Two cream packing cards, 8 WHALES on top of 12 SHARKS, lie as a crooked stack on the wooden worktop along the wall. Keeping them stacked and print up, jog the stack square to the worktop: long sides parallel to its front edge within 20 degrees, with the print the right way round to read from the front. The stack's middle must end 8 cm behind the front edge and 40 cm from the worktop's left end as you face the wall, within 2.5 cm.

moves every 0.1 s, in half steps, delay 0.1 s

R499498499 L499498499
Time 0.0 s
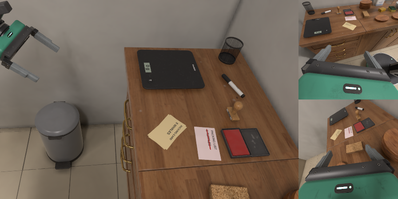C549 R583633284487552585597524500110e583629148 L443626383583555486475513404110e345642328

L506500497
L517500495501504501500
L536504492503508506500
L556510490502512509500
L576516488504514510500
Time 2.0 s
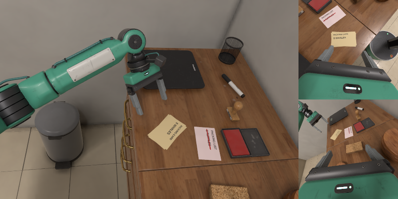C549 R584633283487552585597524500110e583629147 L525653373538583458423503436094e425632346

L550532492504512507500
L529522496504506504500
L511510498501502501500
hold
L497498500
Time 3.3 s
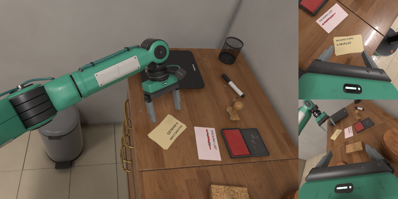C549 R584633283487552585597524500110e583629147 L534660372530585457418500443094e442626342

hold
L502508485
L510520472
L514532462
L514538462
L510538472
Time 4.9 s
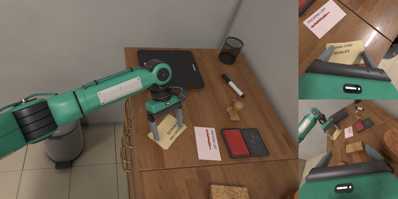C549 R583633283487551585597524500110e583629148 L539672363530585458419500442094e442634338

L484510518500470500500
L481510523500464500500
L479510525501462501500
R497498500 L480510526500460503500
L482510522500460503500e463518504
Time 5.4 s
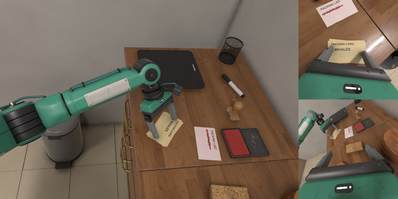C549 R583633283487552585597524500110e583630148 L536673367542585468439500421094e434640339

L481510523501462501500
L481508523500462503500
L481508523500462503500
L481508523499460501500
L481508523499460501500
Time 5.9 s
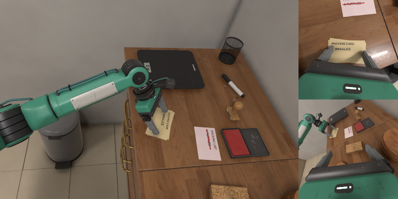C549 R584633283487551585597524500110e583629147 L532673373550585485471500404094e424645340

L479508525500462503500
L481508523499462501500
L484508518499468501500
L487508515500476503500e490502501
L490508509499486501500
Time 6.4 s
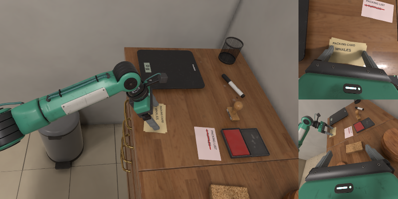C549 R584633283487551585597524500110e583629147 L528673379553585502502500400094e418649339

hold
hold
L494486500
L489458499500500503516
L477424499
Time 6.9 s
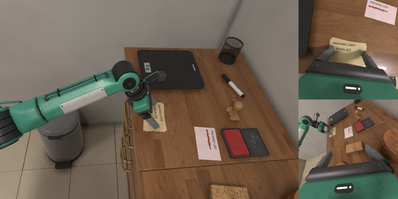C549 R584633283487552585597524500110e583629147 L527671380552585503506500400094e416648340

L465406497
L456414497
L453436496e472478517
L469466499
L489488499
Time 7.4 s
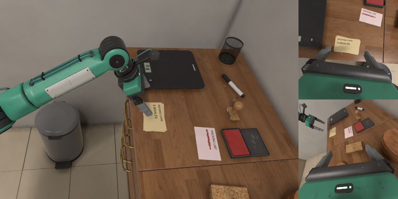C549 R584633283487552585597524500110e583629147 L518650379552585504506501400110e411642344

hold
hold
hold
hold
hold
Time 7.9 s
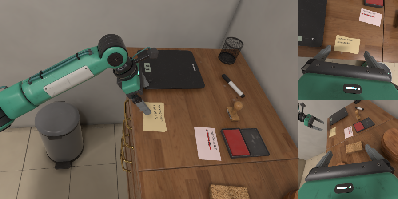C549 R584633283487552585597524500110e583629147 L518650379552586503506500400110e410641345

hold
R497498500
hold
hold
hold
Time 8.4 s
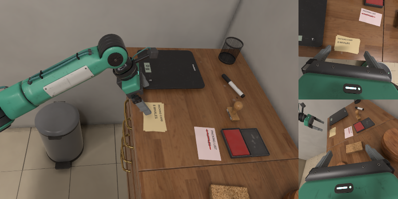C549 R584633283487552585597524500110e583629147 L518650379552586503506500400110e410642345

done
